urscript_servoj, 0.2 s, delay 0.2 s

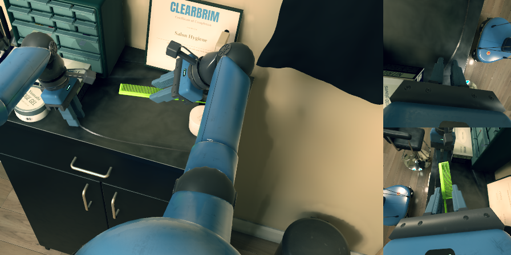R joints -4 45 51 47 -89 79, 692 -13 175, 4 73 -68, 95 19 26, 26. L joints 4 45 35 15 -82 84, 668 202 22, 0 -26 -97, -100 -1 1, 20. Torso joints 845. Camera 14 -237 935, 61 12 -78, 28 -96 6
servoj([-0.0663, 0.7915, 0.8866, 0.8116, -1.5538, 1.3747]) # right
rq_move(183) # right
servoj([0.0745, 0.7862, 0.6132, 0.2614, -1.4256, 1.4668]) # left
rq_move(199) # left
set_torso([0.845])

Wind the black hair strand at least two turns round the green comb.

rq_move(254) # right
servoj([0.0707, 0.7937, 0.5761, 0.2625, -1.3952, 1.4628]) # left
